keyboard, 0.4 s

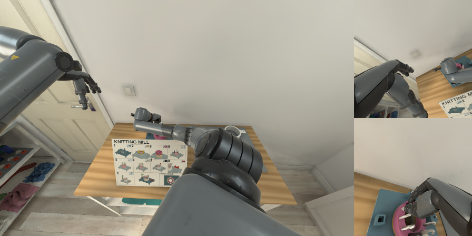R -166 638 630, 3 100 2, 47 -3 88, 0, tips 25 35 124, 25 59 125, 6 44 75, -13 41 67. L -347 257 406, -1 100 0, 15 0 -99, 96, tips 17 13 122, 29 -106 123, 6 -107 125, -18 -107 121. Base. Head -58 42. Camera 1587, 0 67 74, 100 0 0

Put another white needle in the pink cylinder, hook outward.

R> d5 r29 s2 x1
